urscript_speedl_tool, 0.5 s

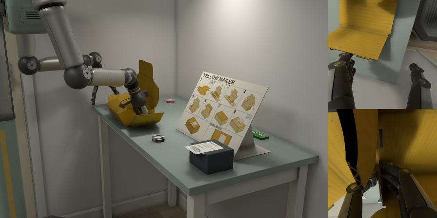R -88 494 1621, 33 93 17, -43 -1 90, 0, tips 0 -11 143, 23 3 146, 0 3 146, -23 4 146. L -335 463 1922, 20 98 10, -86 22 -47, 126, tips 0 76 145, 23 -75 147, 0 -74 147, -23 -74 146. Base. Camera 526, 0 27 96, 100 0 0

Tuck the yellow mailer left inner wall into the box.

speedl(in_tool([0.000, 0.000, -0.001, 0.00, 0.00, 0.00]), a=5) # right
rq_move(255) # right
set_thumb([0.000, 0.000, 0.000]) # right
set_index([0.000, 0.000, 0.000]) # right
set_middle([0.000, 0.000, 0.000]) # right
set_ring([0.000, 0.000, 0.000]) # right
speedl(in_tool([0.087, -0.010, -0.047, 0.19, 0.00, 0.00]), a=5) # left
rq_move(0) # left
set_thumb([0.000, 0.000, 0.000]) # left
set_index([0.000, 0.000, 0.000]) # left
set_middle([0.000, 0.000, 0.000]) # left
set_ring([0.000, 0.000, 0.000]) # left
set_base([0.000, 0.000, 0.000])
